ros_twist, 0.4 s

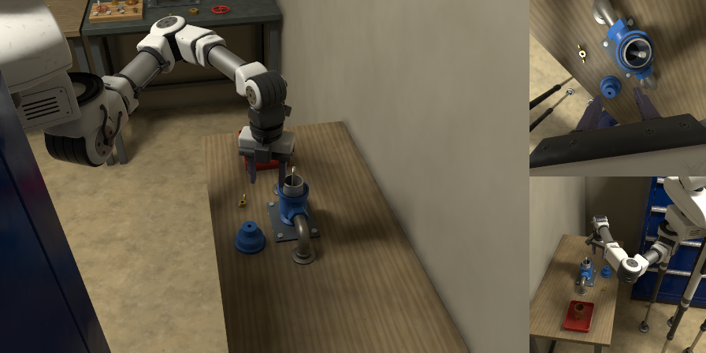R 575 -149 972, 0 0 -100, 71 -71 0, 54. Base. Camera 146 -868 1662, 39 67 -63, 86 -52 -1

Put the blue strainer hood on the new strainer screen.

twist: {linear: {x: -0.114, y: -0.008, z: -0.161}, angular: {x: 0.00, y: 0.00, z: 0.00}}
gripper: {position: 0.054}
cmd_vel: {linear: {x: 0.000, y: 0.000}, angular: {z: 0.000}}
